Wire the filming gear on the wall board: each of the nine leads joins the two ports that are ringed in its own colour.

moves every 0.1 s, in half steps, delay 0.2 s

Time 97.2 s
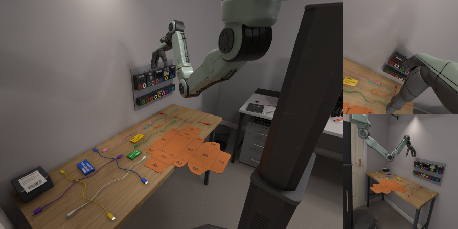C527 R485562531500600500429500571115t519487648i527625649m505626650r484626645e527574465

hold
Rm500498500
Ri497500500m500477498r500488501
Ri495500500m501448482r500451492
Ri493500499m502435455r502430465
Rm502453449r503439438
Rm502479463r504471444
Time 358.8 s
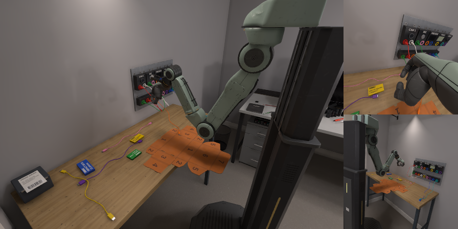C527 R472610493468594490468499595006t522538629i524574631m508552589r486548580e552625444

R472534404500466497500
R471534406500468497500
R469534404500468497500
R469534404498466499500
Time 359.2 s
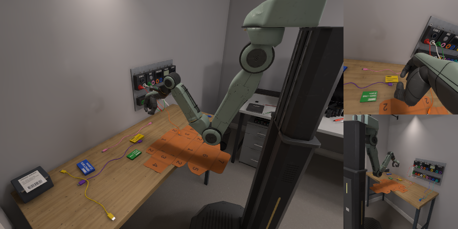C527 R466618471474595483445500584006t522538629i524574631m508552589r486548580e557628436

R469536407500466500500
R468538409500466500500
R467540407499468502500
R464540408497468500500
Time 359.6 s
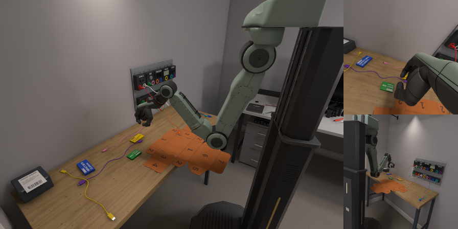C527 R460626450480596478425500567006t522538629i524574631m508552589r486548580e560629431

R462540409496466502500
R461540411497466503500
R463542412497468503500
R461542411496468502500
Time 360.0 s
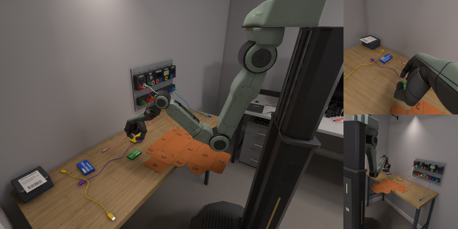C527 R453635429486595473411500545006t522538629i524574631m508552589r486548580e561629427

R461542411496468502500
R461542411496468502500
R461542411496468502500
R461542411496466502500
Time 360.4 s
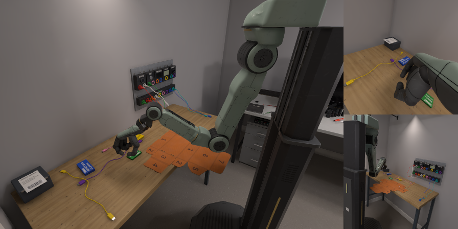C527 R445644409493595468402500522006t522538629i524574631m508552589r486548580e557628425

R461542411494466500500
R461540411494468500500
R460542409496468502500
R460542409496468502500
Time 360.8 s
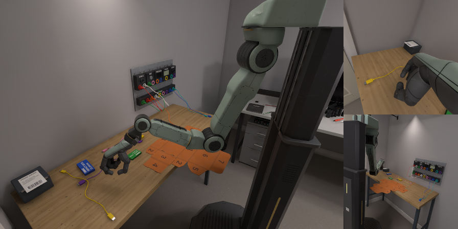C527 R437654388502594465400501496006t522538629i524574631m508552589r486548580e548625422

R465540419496468502500
R472536441496464502500
R482532463494462500500
R489526485496464499500
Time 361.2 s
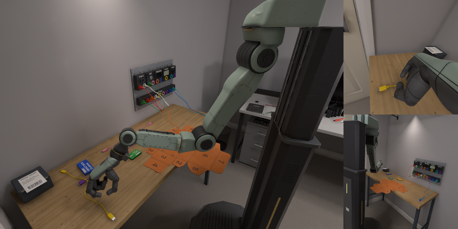C527 R430663370512593465405501469006t522538629i524574631m508552589r486548580e536619417

R494522498497464500500
R496522502497464500500
R497522503498466499500
R497518500498470499500
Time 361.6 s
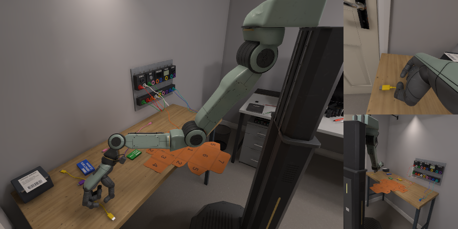C527 R429669368522592468417500444006t522538629i524574631m508552589r486548580e524612418

R497512500498478499500
R499506502498488499500
hold
R502498501
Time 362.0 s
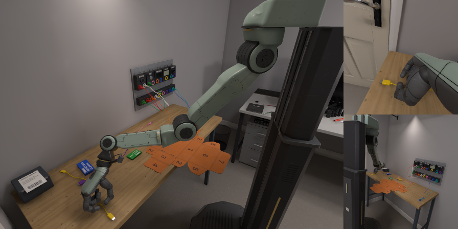C527 R429672368529591471429500430006t522538629i524574631m508552589r486548580e515605418

hold
hold
R511506491498490499500
R523514483497480497500
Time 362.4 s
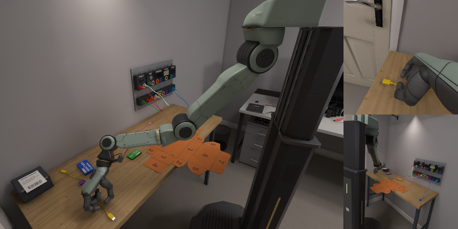C527 R430671369529591471429500430006t522538629i524574631m508552589r486548580e516605418

R526522480495478496500
R521524481495482496500
R512526489500488497500
R504524495
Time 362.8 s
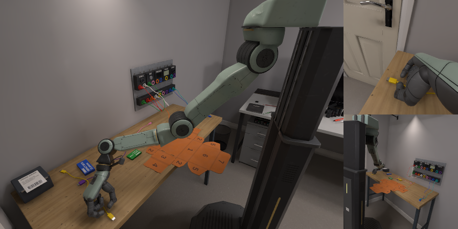C527 R435676365535590473440500420006t522538629i524574631m508552589r486548580e510600417

R500512500500500500500
R502504501
hold
Rt499500500
